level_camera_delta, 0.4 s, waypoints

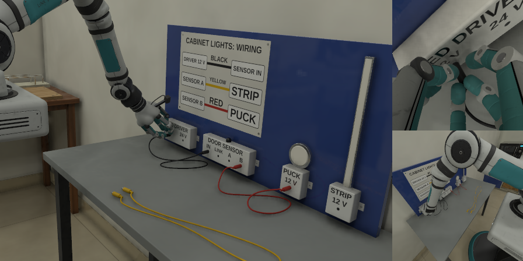R -99 432 1421, 57 72 40, -59 70 -41, 12, tips 0 -11 144, 27 -9 147, 9 12 146, -8 12 146, -27 -9 146. Base. Camera 1301, 2 29 96, 100 -5 0

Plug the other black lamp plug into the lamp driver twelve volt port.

R505498504501500499488t500501499i499500500m495494496r504494497l500500500 B500500500
